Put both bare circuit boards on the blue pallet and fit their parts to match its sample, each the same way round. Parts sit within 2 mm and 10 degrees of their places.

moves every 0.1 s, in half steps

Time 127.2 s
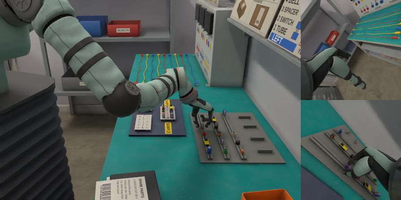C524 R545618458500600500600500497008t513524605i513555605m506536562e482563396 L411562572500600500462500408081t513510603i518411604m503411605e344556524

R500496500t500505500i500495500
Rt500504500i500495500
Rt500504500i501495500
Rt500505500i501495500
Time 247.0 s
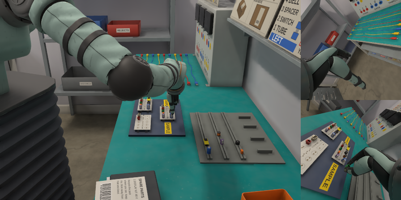C524 R520608467501600500523500597001t513530604i513550605m506537559e491543379 L412562571500600500461500408081t513510603i518411604m503411605e345556524

R456496503501430503500e521484517
R456496503499430502500e515498523
R454496502500430500500
R454498502500430500500
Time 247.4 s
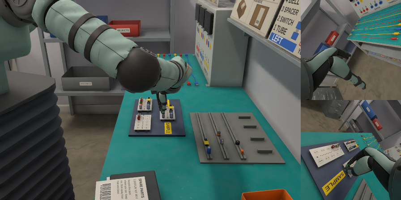C524 R509608468500600500464500593001t513530604i513550605m506537559e494541383 L412561571500600500461500408081t513510603i518411604m503411605e345556524

R454496504499430502500
R455496504499430502500
R455496504500430500500
R454496502500430500500
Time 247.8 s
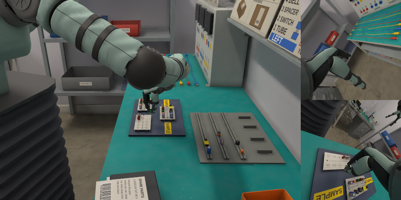C524 R499608469500600500421500561001t513530604i513550605m506537559e497543391 L412562571500600500461500408081t513510603i518411604m503411605e345556524

R459498501500434500500
R463498503499440502500
R465500502497450501500
R471504502498460499500
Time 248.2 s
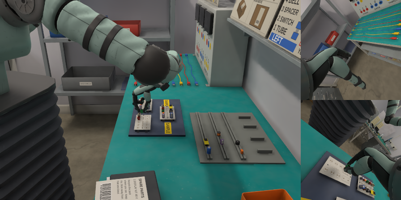C524 R491608469500600500402500519001t513530604i513550605m506537559e500544400 L412562571500600500461500408081t513510603i518411604m503411605e345556524

R478512500500470500500
R487522499500480500500
R492524499500490500500
R496520499
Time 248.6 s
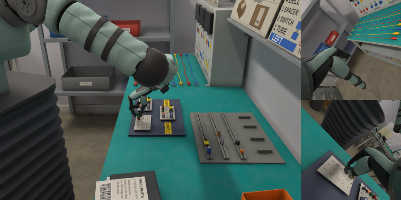C524 R488613469500600500400500503001t513530604i513550605m506537559e499547404 L412562571500600500461500408081t513510603i518411604m503411605e345556524

R496512499
hold
R498498499
hold
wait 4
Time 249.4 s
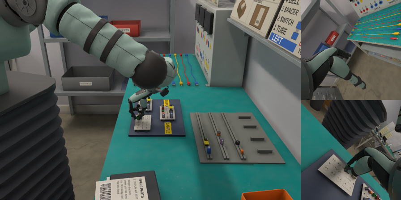C524 R488615469500600500400500503001t513530604i513550605m506537559e499548404 L412562571500600500461500408081t513510603i518411604m503411605e345556524

R500498500500502500500
R501500498499504502500
R501502498
hold
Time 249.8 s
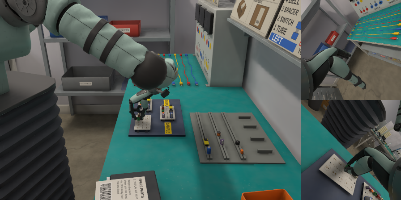C524 R488616469499600499400499505001t513530604i513550605m506537559e499549404 L412562571500600500461500408081t513510603i518411604m503411605e345556524

R498500499
hold
R498500499
R498500499
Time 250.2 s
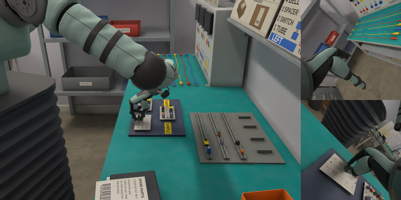C524 R488617469499600499400499505001t513530604i513550605m506537559e498549405 L412562571500600500461500408081t513510603i518411604m503411605e345556524

R496500499
R496500499
hold
R498498499
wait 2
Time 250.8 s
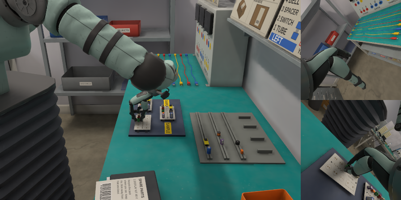C524 R488617469499600499400499505001t513530604i513550605m506537559e498550405 L412562571500600500461500408081t513510603i518411604m503411605e345556524

hold
hold
hold
R498498499
R498500499
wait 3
Rt500502500i500499500
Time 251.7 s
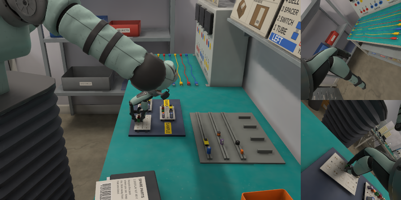C524 R488618469499600499400499505001t513530604i513550605m506537559e498550405 L412562571500600500461500408081t513510603i518411604m503411605e345556524

Rt499500500i500499500
Rt500499500i500501500
Rt500498500i500502500
Rt501497500i500503500
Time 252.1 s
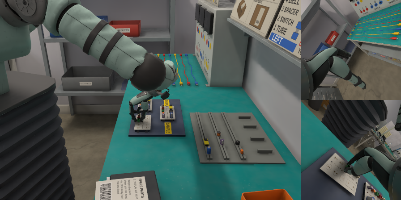C524 R488618469499600499400499505002t513529605i513551605m506537559e498550405 L412562571500600500461500408081t513510603i518411604m503411605e345556524

Ri500503500
Rt500495500i500503500m500500501
Rm500500502
Ri499502500
